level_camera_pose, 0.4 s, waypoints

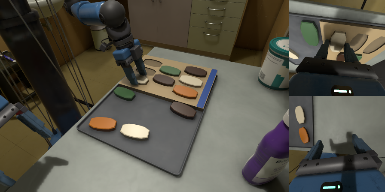R -250 308 185, 45 89 -12, -28 1 -96, 94. L -45 381 532, 27 96 -12, 53 -4 85, 49. Base. Camera 417, -4 67 74, 100 6 0
R438577296545589488472501404094 L489595383527596488553496585049 B500500500

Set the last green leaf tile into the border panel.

L489595383527596488552496585058
